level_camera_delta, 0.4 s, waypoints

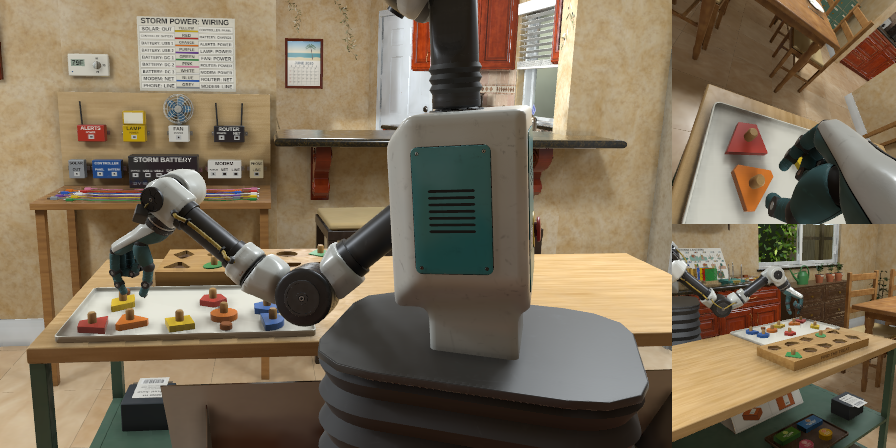R -381 388 1193, 0 100 0, -95 0 31, 15, tips 15 25 124, 15 69 125, 7 43 74, -10 40 66, -22 39 59. Base. Camera 461, 0 21 98, 100 -2 0

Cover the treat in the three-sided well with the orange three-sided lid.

R494511490499496501499t500500500i500500500m500499500r500500500l500500500 B500500500
